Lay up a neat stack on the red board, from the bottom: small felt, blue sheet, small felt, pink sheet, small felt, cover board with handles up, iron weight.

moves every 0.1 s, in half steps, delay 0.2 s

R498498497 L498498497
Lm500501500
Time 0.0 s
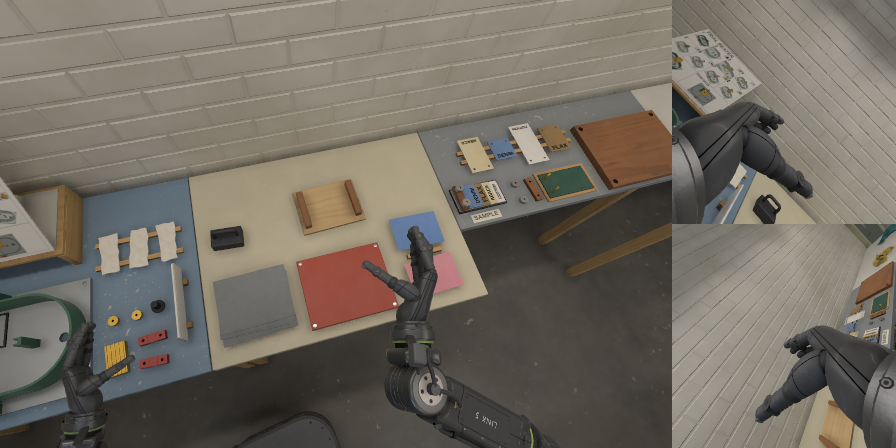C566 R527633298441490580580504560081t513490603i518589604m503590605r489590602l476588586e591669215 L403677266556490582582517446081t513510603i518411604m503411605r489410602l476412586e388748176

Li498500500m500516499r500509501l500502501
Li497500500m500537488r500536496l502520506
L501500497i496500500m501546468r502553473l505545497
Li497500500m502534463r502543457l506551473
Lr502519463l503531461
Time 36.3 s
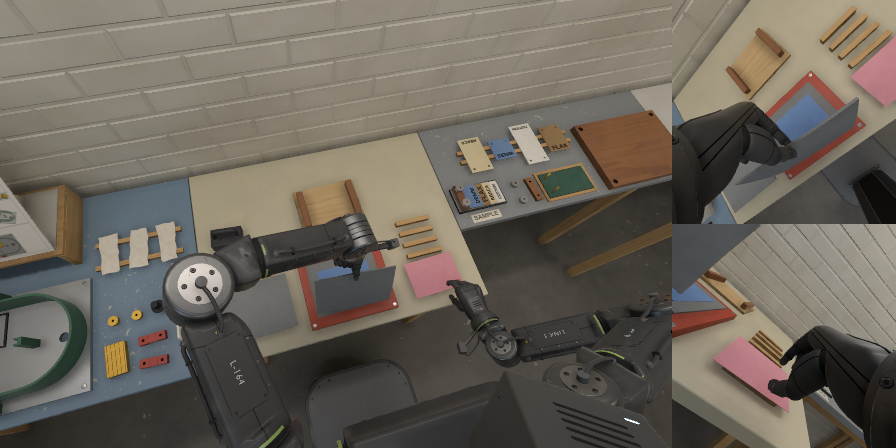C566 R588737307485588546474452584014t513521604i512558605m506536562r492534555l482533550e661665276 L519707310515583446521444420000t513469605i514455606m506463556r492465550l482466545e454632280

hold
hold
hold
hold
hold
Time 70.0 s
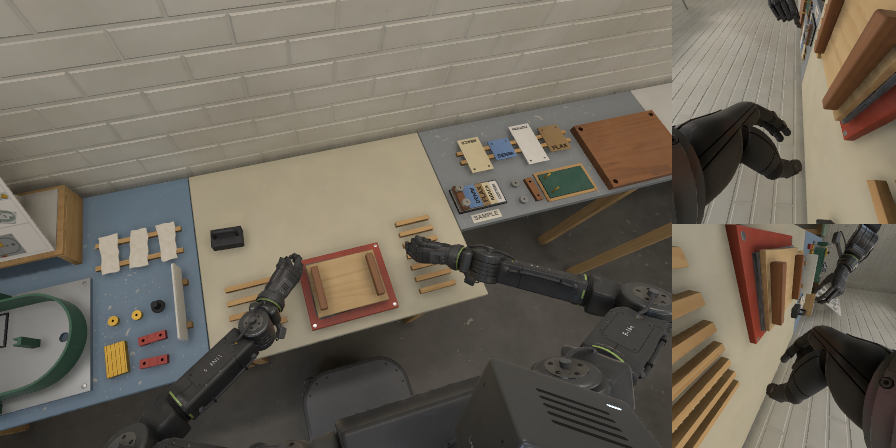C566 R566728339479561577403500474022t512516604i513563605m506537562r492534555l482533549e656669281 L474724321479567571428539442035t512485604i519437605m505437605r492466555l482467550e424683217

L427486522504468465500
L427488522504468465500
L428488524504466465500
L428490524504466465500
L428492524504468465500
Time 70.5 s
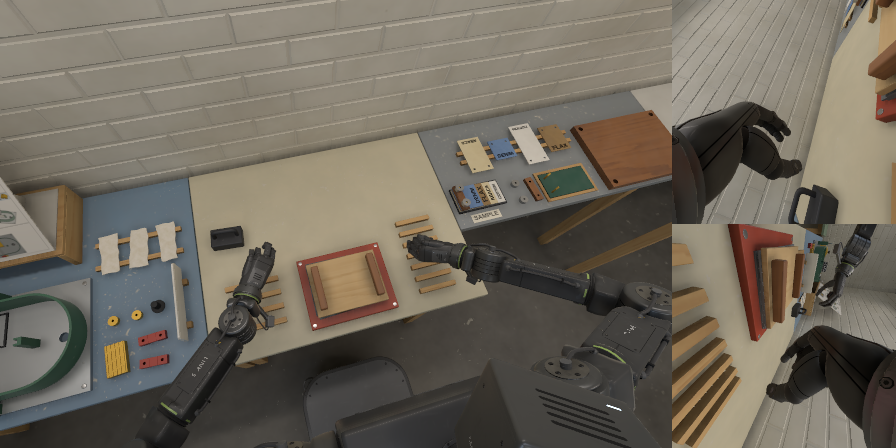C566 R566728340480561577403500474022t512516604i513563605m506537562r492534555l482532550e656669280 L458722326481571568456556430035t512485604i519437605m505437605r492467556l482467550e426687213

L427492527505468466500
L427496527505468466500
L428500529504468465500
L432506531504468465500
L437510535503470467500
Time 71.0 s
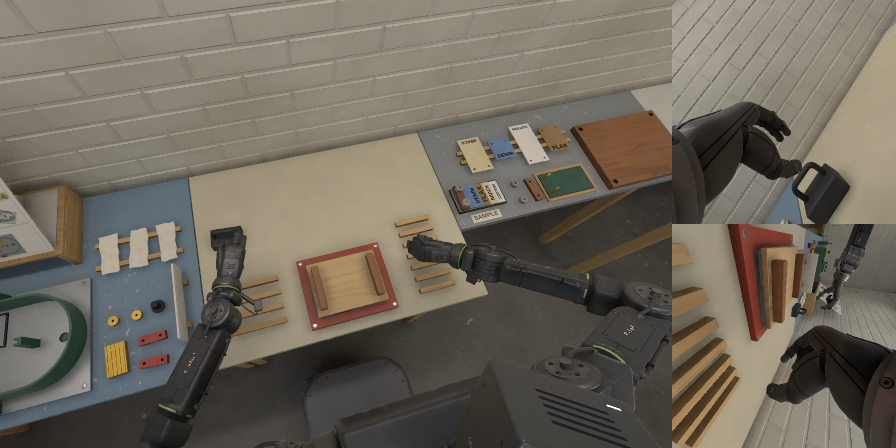C566 R566728339480561577403500474022t512516604i513563605m506537562r492534555l482532550e656669281 L443720331484574566488565425035t512485604i519437605m505437605r492467556l482467550e430692213

L449518535502478477500
L462522533501486487500
L479518523
hold
hold
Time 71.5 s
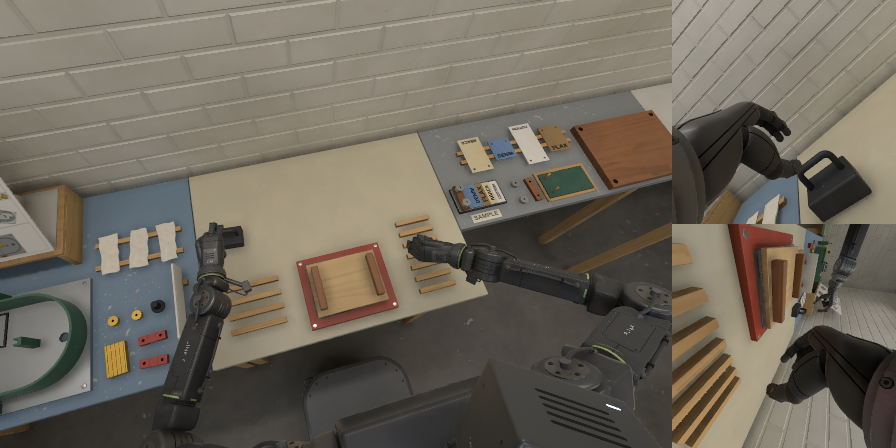C566 R566728340480561577403500474022t512516604i513563605m506537562r492534555l482532550e656669280 L432724339487575565513566426035t512485604i519437605m505437605r492467556l482467550e434697219

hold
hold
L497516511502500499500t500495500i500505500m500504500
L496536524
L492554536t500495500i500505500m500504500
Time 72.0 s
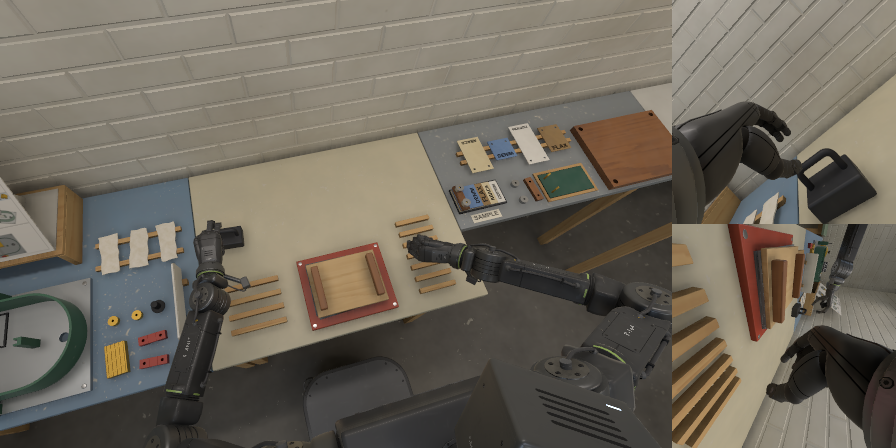C566 R566728339480561577403500474022t512516604i513563605m506537562r492534555l482532550e656669280 L431725340487575565514566426033t512484604i519438605m505438605r492467556l482467550e434697220

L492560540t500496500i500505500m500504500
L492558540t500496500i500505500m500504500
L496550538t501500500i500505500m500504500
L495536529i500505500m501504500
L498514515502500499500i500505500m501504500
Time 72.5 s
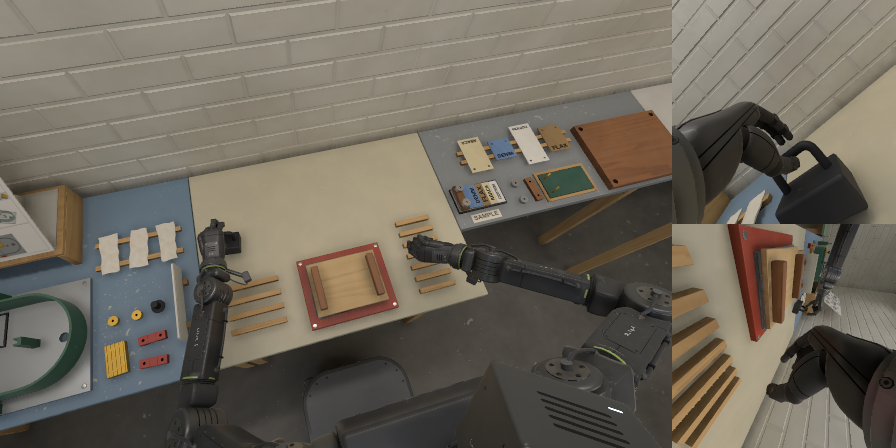C566 R566728339480561577403500474022t512516604i513563605m506537562r492534555l482532550e656669281 L429737348488575565514566426024t511483605i520447605m505445605r492467556l482467550e443704230

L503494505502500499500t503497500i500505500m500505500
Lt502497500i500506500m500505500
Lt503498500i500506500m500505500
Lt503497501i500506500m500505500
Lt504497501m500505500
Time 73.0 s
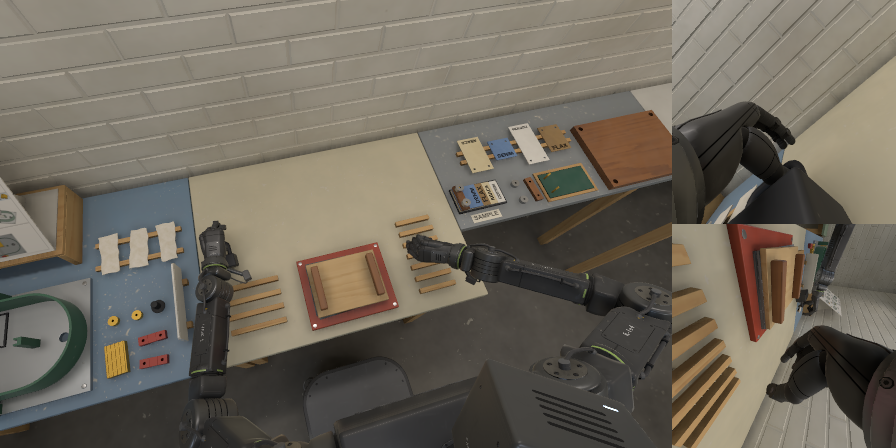C566 R565728339480561577403500474022t512516604i513563605m506537562r492534555l482532550e656669281 L428740348488575565514566426036t509502604i520455606m506452605r492467556l482467550e446706231

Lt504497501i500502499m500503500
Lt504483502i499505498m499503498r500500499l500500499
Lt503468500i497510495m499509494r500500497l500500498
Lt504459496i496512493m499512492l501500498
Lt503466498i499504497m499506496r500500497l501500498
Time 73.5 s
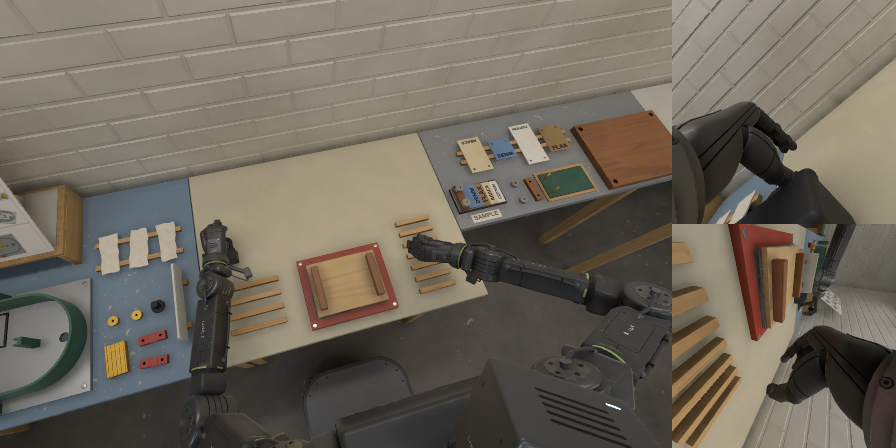C566 R566728340480561577403500474022t512516604i513563605m506537562r492534555l482532550e656669280 L429739350488575565514566426028t510503604i517466602m505459603r492467555l482467549e445705232

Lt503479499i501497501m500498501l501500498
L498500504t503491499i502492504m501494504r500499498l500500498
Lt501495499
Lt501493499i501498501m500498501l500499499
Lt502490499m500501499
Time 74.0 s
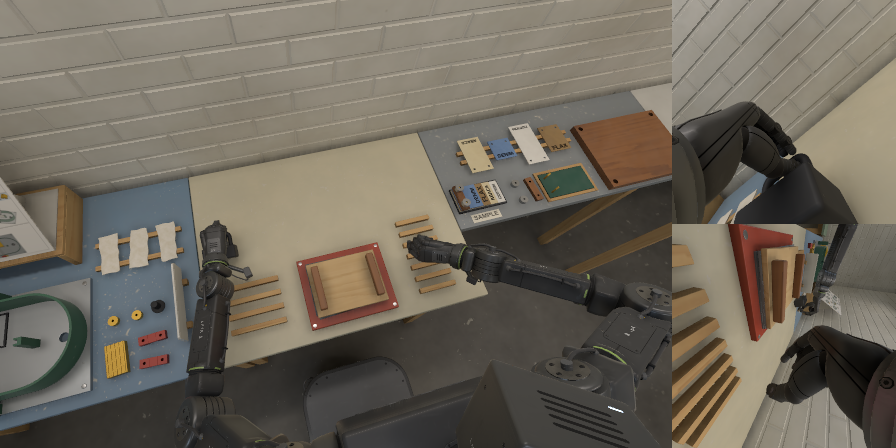C566 R566728340480561577403500474022t512516604i513563605m506537562r492534555l482532550e656669281 L429738350488576564514565426012t512488606i517466602m505461602r492466551l482467546e444704232

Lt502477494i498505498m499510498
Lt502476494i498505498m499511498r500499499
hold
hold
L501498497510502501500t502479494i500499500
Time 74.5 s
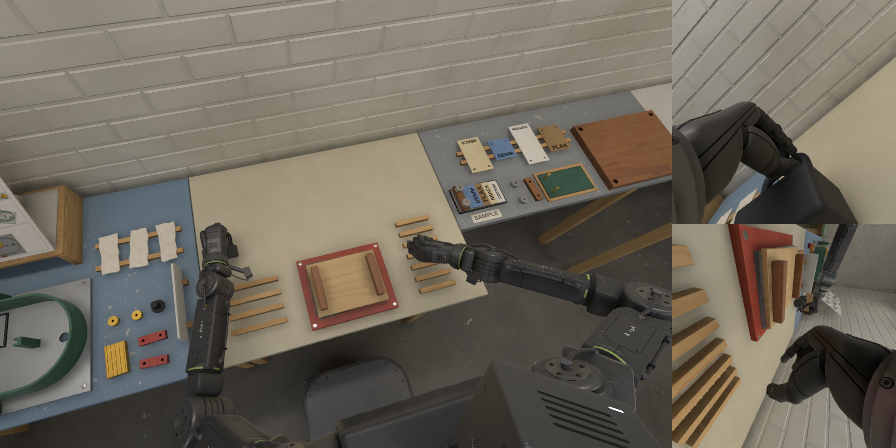C566 R566728339479561577403500474022t512516604i513563605m506537562r492534555l482532550e656669281 L429738350488576564514565425003t512485605i516470600m504469602r492465550l482466546e443704232

L500494493517502504500i500499500
L501488487527500505500i500500501
L503486482533500508500i499501500
L504484476539500509500
L505484471541500509500e624558502
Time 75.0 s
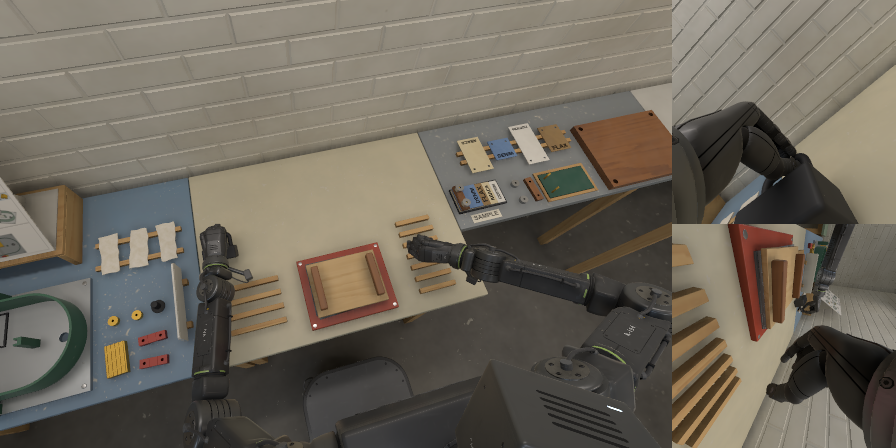C566 R566728339480561577403500474022t512516604i513563605m506537562r492534555l482532550e656669281 L430737349487570571513572432004t512486605i516470601m504469602r492465550l482466546e450709230

L504486469541498509500t502481495i501499501e617546509
L506488468539498509500t502486497i501497501m499503498e598532514
L504490469530498507500t501492498i501495502m501495501e568520507
L502488470522498505500t501491498i500497501e542512499
L501490476t501491498i500499500m500497500e522506493
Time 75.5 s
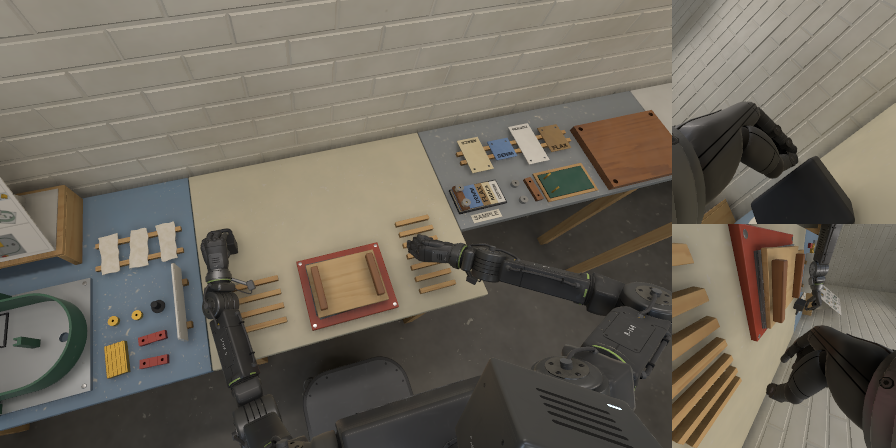C566 R566728340480561577403500474022t512516604i513563605m506537562r492534555l482532550e656669280 L431733344484548586508588453000t513475603i517467602m504469601r492465550l482466546e471718230

L502492480t501491498i499502499
Lt500498502i502494503m501492504r500501505l500501504
Lt499498502
Lt500497501
Lt500495500
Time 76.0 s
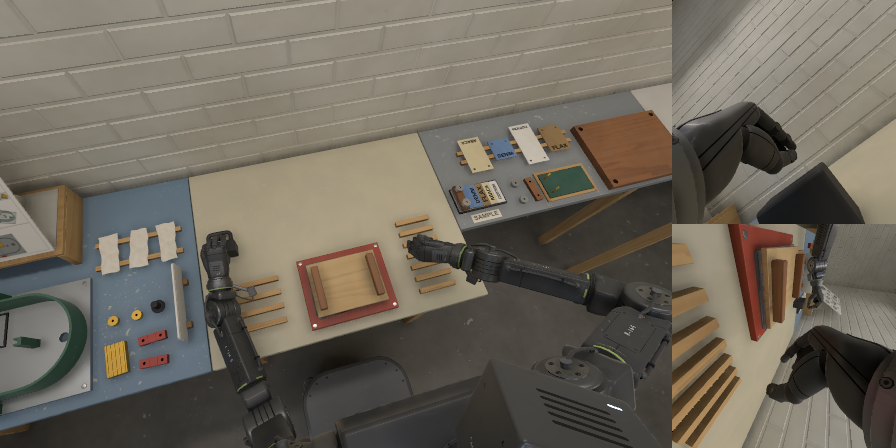C566 R566728340480561577403500474022t512516604i513563605m506537562r492534555l482532550e656669280 L431732340482543588507590457000t513471604i519460605m504462603r492466553l482467548e474719228

Lt500495500
Lt500495500
L500498500497500499500t500504500i501492500m500492500
L498496504487500499500t500510500i501487500m500487500
L496494512475502494500t500513500i501485501m500486500
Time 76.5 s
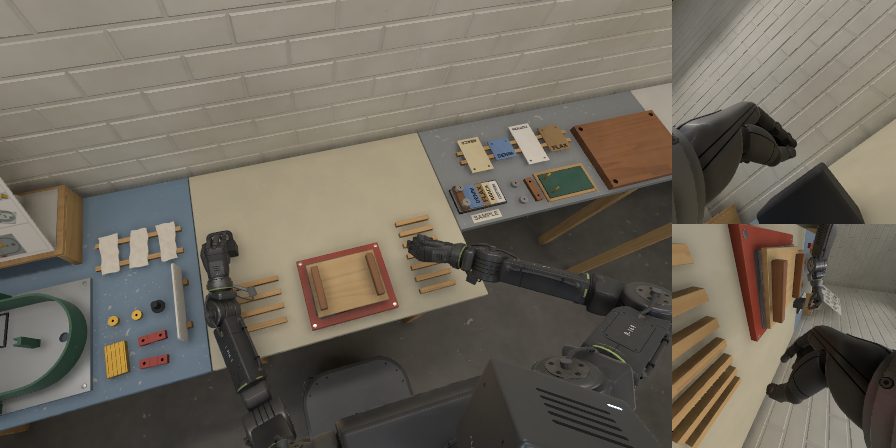C566 R566728340479561577403500474022t512516604i513563605m506537562r492534555l482532550e656669280 L431732341482544588507590457000t513467605i520457606m506456605r492466555l482467550e474719228

L495492518464502492500t500509500i500489500
L494494520459500491500
L492496521454500491500
L491500520454500491500
L487506517451500490500
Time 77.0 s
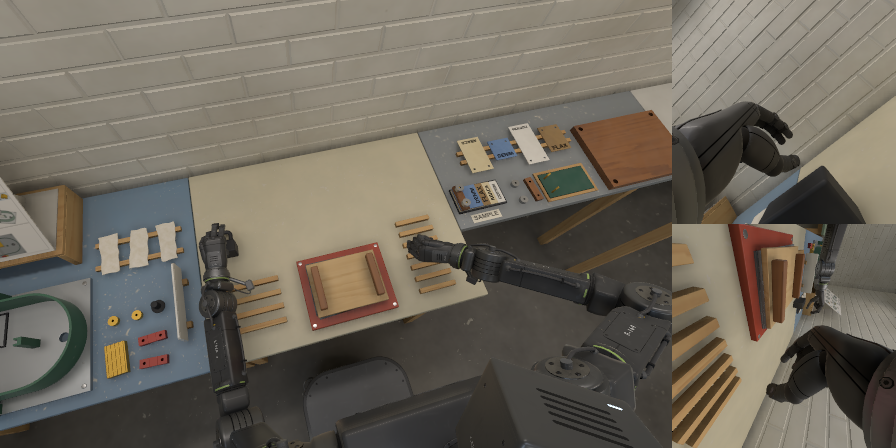C566 R566728339479561577403500474022t512516604i513563605m506537562r492534555l482532550e656669280 L431731345486564576511577437024t513479605i520442605m506442605r492466555l482467550e453712225

L485508514450500491500
L482510513449498490500
L481510512449498490500
L484510512449500490500
L487510513450500491500
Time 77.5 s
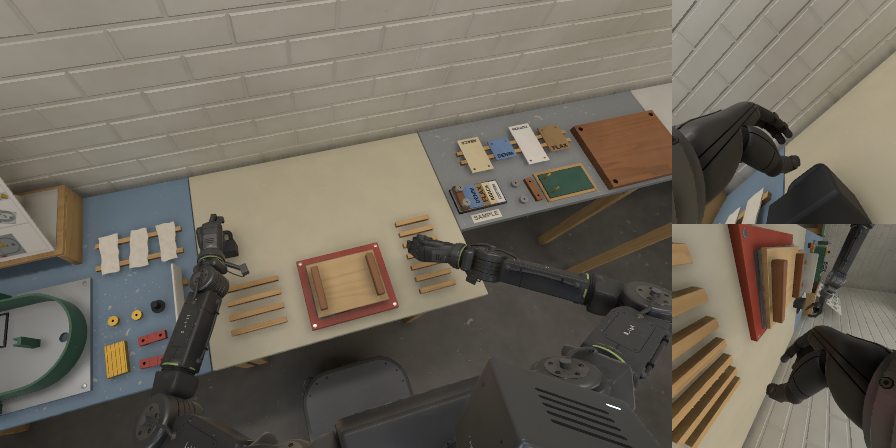C566 R566728340480561577403500474022t512516604i513563605m506537562r492534555l482532550e656669280 L429734348491586549516550415025t513479605i520442605m506442605r492466555l482467550e429687235

L488512515450500491500
L489512516449500490500
L489510516450500489500
L491510515450500489500
L492512514453500489500
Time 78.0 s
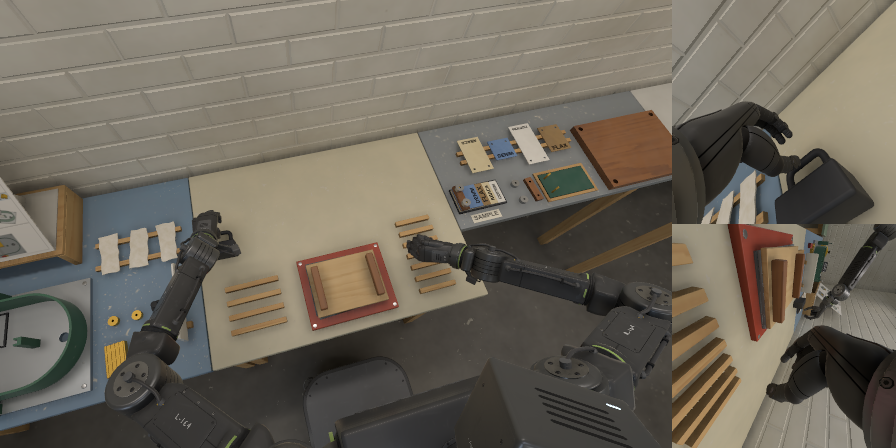C566 R566728340480561577403500474022t512516604i513563605m506537562r492534555l482532550e656669280 L425737351497599516519516403025t513479605i520442605m506442605r492466555l482467550e426671251

L496514512459502491500
L499514510467502492500
L500512504478500495500
hold
hold
